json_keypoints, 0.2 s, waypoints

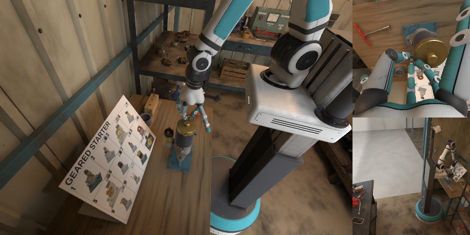R 375 149 1023, 0 0 -100, 82 57 0, 20, tips 0 -18 146, 112 -36 129, 11 14 147, -11 14 147, -113 -37 129. Camera 325 665 1498, 14 -70 -70, -96 -27 8
{"arm": {"points": [374.2, 148.3, 1143.4, 358.2, 137.3, 1023.3, 391.1, 160.1, 1023.5], "thumb": [0.0, -18.0, 146.2], "index": [112.5, -36.4, 129.3], "middle": [10.7, 14.2, 146.6], "ring": [-10.9, 14.5, 146.7], "little": [-113.3, -37.0, 128.7]}}

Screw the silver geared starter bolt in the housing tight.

{"arm": {"points": [375.3, 148.4, 1143.6, 365.6, 131.4, 1023.5, 385.2, 166.2, 1023.6], "thumb": [0.0, -17.6, 146.1], "index": [111.9, -36.6, 129.8], "middle": [11.4, 14.8, 146.6], "ring": [-10.7, 14.5, 145.9], "little": [-113.4, -36.5, 128.6]}}
